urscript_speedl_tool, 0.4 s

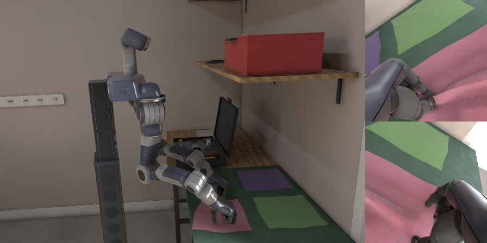R 142 690 1023, -1 99 16, 100 1 -3, 37, tips 15 11 124, 15 82 126, 6 44 75, -10 40 66, -22 39 59. L 152 707 1206, -1 99 -17, -100 -1 -2, 0, tips 15 -38 125, 19 -52 126, 6 -45 63, -10 -43 56, -22 -42 51. Base. Camera 721, -1 25 97, 100 4 0

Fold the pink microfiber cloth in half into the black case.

speedl(in_tool([0.004, -0.024, 0.013, -0.03, 0.00, 0.02]), a=5) # right
rq_move(157) # right
set_thumb([0.000, 0.000, 0.000]) # right
set_index([0.000, 0.000, 0.000]) # right
set_middle([0.000, 0.000, 0.000]) # right
set_ring([0.000, 0.000, 0.000]) # right
set_little([0.000, 0.000, 0.000]) # right
speedl(in_tool([0.000, 0.000, 0.000, 0.00, 0.00, 0.00]), a=5) # left
rq_move(255) # left
set_thumb([0.000, 0.000, 0.000]) # left
set_index([0.000, 0.000, 0.000]) # left
set_middle([0.000, 0.000, 0.000]) # left
set_ring([0.000, 0.000, 0.000]) # left
set_little([0.000, 0.000, 0.000]) # left
set_base([0.000, 0.000, 0.000])
